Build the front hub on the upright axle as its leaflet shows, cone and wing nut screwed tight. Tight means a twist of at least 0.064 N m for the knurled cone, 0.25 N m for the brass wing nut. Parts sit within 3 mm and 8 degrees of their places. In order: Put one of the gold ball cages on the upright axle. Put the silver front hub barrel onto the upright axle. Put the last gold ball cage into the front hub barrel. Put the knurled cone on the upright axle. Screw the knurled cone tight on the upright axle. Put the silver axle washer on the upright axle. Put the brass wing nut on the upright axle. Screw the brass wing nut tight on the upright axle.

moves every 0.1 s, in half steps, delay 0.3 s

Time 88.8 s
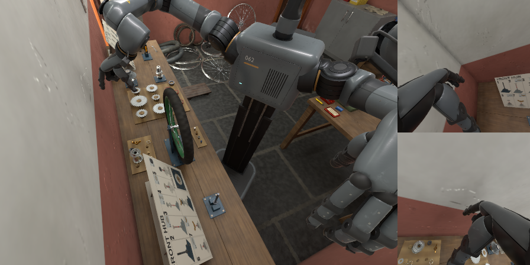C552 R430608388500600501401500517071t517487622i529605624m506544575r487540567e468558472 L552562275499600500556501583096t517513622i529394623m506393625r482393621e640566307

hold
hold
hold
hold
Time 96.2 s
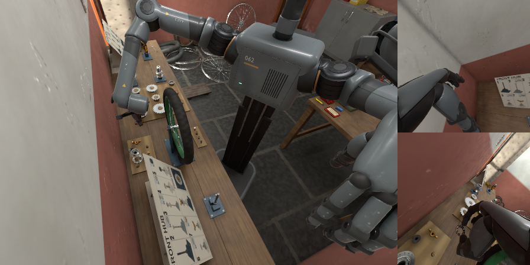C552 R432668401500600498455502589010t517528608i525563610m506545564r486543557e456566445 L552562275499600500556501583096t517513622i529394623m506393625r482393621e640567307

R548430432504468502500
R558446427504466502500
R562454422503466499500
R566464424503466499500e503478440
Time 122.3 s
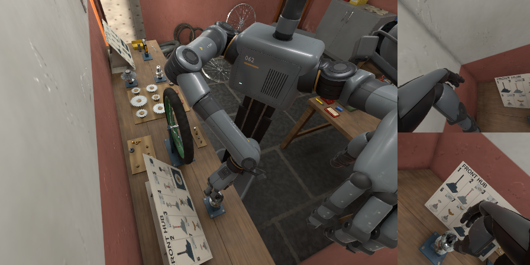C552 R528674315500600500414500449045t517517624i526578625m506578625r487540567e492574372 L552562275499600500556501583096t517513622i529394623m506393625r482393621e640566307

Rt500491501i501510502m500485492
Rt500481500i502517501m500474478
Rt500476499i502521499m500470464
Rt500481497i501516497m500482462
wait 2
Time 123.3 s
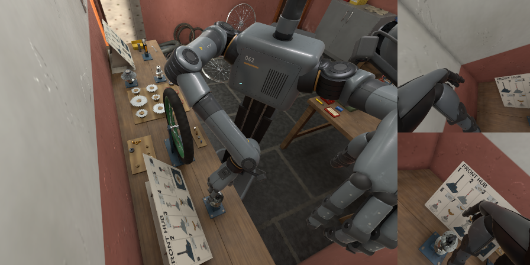C552 R528674314500600500414500449068t517488622i529601625m506544577r487540567e492574372 L552562275499600500556501583096t517513622i529394623m506393625r482393621e640566307

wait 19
R498474504502496501500t500512502i499497500
R494446508502492501500t500517500i499491500
R471432516498494499500t500516496i499491499
R447430523496496495500t501513489
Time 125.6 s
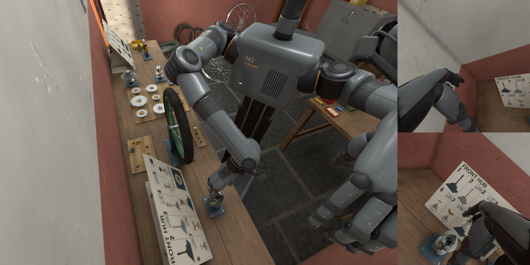C552 R528674314500600500414500449069t516487622i529601625m506544575r487540567e492574372 L552562275499600500556501583096t517513622i529394623m506393625r482393621e640566307

R427430526496500495500t501512486i500494492
R417436528496502495500t500511490i499489486
R414440529494504494500t500510495i500489486
R413444531495504493500t499503498i499490491
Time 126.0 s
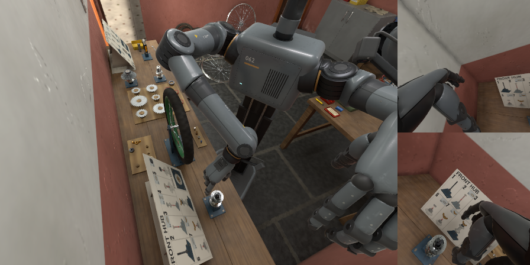C552 R522660317501600498417500445043t517507618i528590625m506544575r487540567e484563379 L553562275499600500556501583096t517513622i529394623m506393625r482393621e640567307

R410448531495502493500t500502499i500498499
R409452535495502493500t500507498i500497498m500499499r500500499
R407460538497500494500t500501500i500497499m500499500r500501500
R407470546497498494500t500501500i499495498r500500499
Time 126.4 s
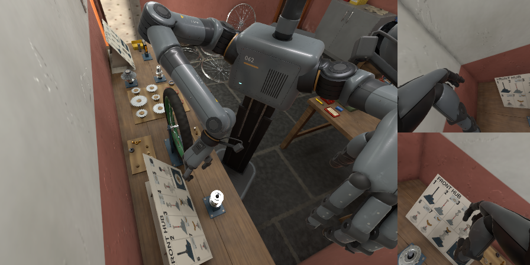C552 R503647323505600494415501447024t517520608i527576610m506544575r487540567e470554397 L552562275499600500556501583096t517513622i529394623m506393625r482393621e640567307

R408482553498494492500t501506499i499490497m500500498r500500498
R411494556498490492500t500499500i500499500m500501500r500500501e488510611
R415510561499488493500t500502499i500497500r500500501e495514606
R418522567499486493500t499496501i500504502e501522600
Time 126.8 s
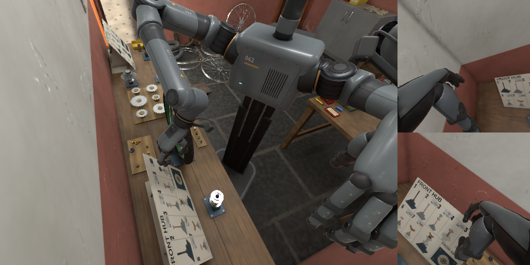C552 R483638331511599490416504446019t517522607i526572608m506543575r487541566e461552422 L552562275499600500556501583096t517513622i529394623m506393625r482393621e640567307

R425534568499484493500t500498501m500500501
R432540563498486495500
R460528540499492497500
R487508511
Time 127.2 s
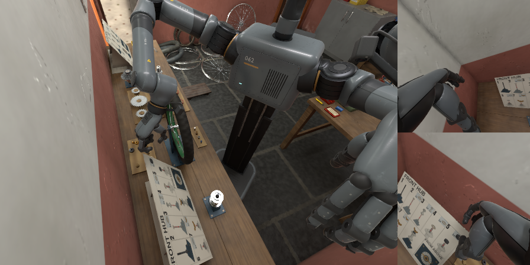C552 R464639345518598491421508439016t517524607i526568608m506544574r487540566e459555446 L552562275499600500556501583096t517513622i529394623m506393625r482393621e640567307

R501500498
hold
hold
hold
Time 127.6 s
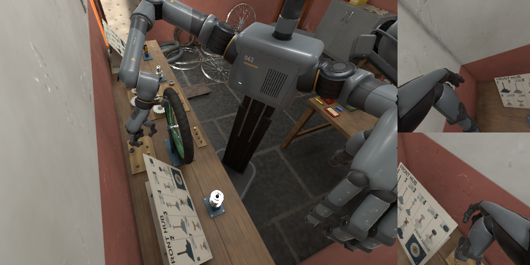C552 R455645354521597491426510434019t517522608i526571609m506544575r487540566e460559456 L552562275499600500556501583096t517513622i529394623m506393625r482393621e640566307

R474530527499500497500
R452562551498500495500
R451580558497506494500
R458586552494512494500
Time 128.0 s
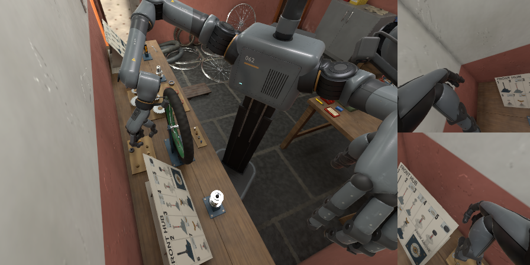C552 R455645353521597491426510434019t517522608i526571609m506544575r487540566e460559456 L552562275499600500556501583096t517513622i529394623m506393625r482393621e640566307

R470594543494520494500
R482598533495524497500
R486602531495526497500
R487602529495524497500
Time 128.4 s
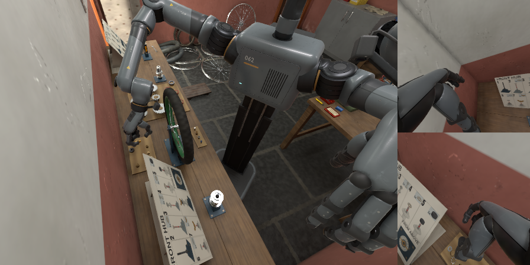C552 R446661364525596488423512437019t517522608i526571609m506544575r487540566e460563460 L552562275499600500556501583096t517513622i529394623m506393625r482393621e640566307

R489602528496518498500
R489600528496512500500e486558475
R493596526496504503500
R496586520497498505500e496570498 Le498500499
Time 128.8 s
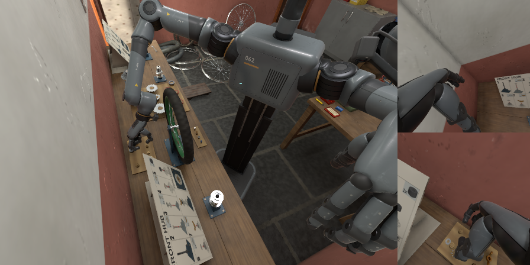C552 R442683371525595480414512451019t517522608i526571609m506544575r487540566e457570454 L552562275499600500556501583096t517513622i529394623m506393625r482393621e640566307

R498566517497496505500e503564511
R498546512497496505500e505550512
R499524506e503528506
Re502510505
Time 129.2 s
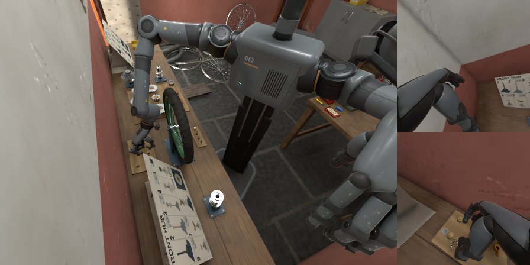C552 R441704377524594477412511454019t517522608i526571609m506544575r487540566e455584450 L552562275499600500556501583096t517513622i529394623m506393625r482393621e640567307

hold
hold
hold
hold
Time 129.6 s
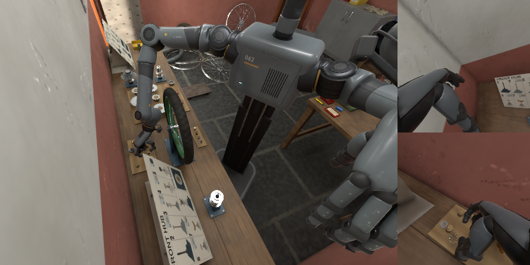C552 R441711379523594476413508452019t517522608i526571609m506544575r487540566e455591452 L552562275499600500556501583096t517513622i529394623m506393625r482393621e640567307

hold
R507510495502502501500
R516520491502504501500e504528502
R517524489502506501500e507538508
R513526493502508501500e508540506
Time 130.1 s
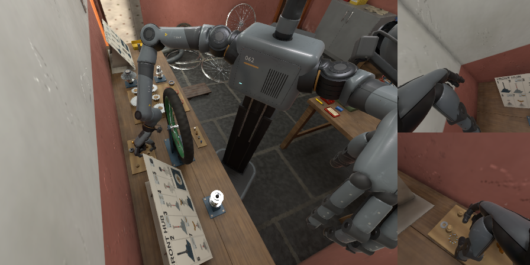C552 R441711379522594476413508452019t517522608i526571609m506544575r487540566e455591452 L552562275499600500556501583096t517513622i529394623m506393625r482393621e640567307

R508528498
R503528499
R500524500e506526501
R500518500e506520506
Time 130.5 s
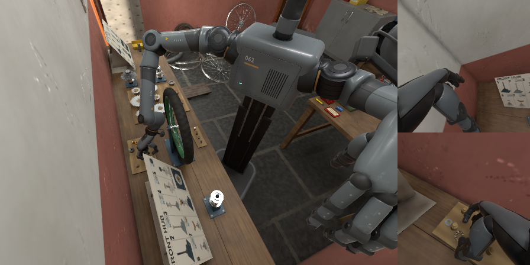C552 R444716377521595476411508456019t517522608i526571609m506544575r487540566e456598453 L552562275499600500556501583096t517513622i529394623m506393625r482393621e640567307

R502510501e504514505
R502508501e505514507
R502508501500500500500r500500502
hold
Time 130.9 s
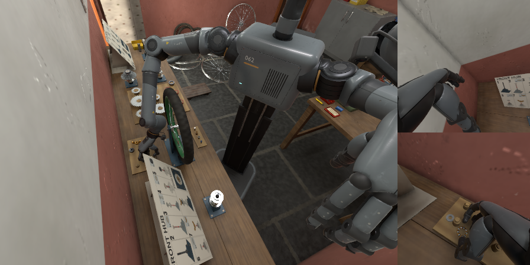C552 R444721377520595476410508457019t517522608i526571609m506544575r487540565e458603453 L552562275499600500556501583096t517513622i529394623m506393625r482393621e640567307

Rt500505500i500495500r500500502
hold
Ri500495500
Ri500495500
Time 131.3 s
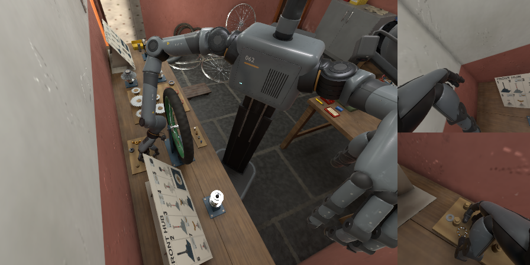C552 R444721377520595477410508457019t517522608i526571609m506544575r487540565e458604453 L552562275499600500556501583096t517513622i529394623m506393625r482393621e640567307

Ri500495500
Rt500498499i500499499
Rt500501498i500498498m500500498r500500499
Rm500500497r500501498
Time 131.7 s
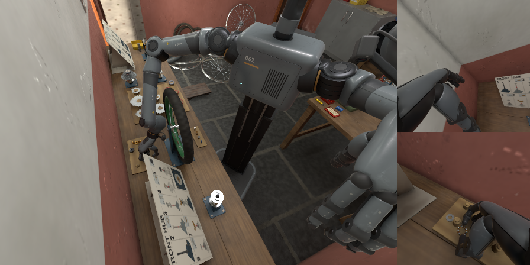C552 R444721377520595477410508457012t517527608i526565609m506544575r487540565e458604453 L552562275499600500556501583096t517513622i529394623m506393625r482393621e640567307

Rt501504499i500497499m500500497r500500497
Rm500500497r500500498
Rt500503500m500500497r500500498
Rt500503499i500495499m500500497r500501498
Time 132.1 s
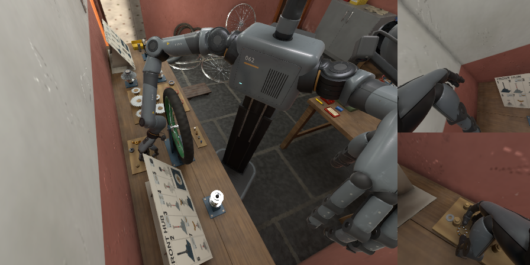C552 R444721377520595477410508456012t517526607i526564608m506544573r487541564e458604453 L552562275499600500556501583096t517513622i529394623m506393625r482393621e640567307

Rt500504499m500500497r500501498
R503500499
R503494499i500494498m500500497r500501497
R500486500
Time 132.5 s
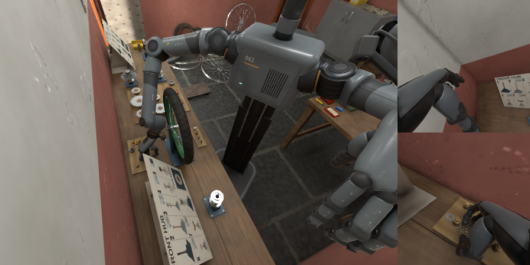C552 R444721377520595476410508456011t517527607i526564608m506544569r487541561e458604454 L552562275499600500556501583096t517513622i529394623m506393625r482393621e640567307

R500478500t501506498i499493497m500500497
R497466496501504498500
R490452490505514496500
R484436483506524492500
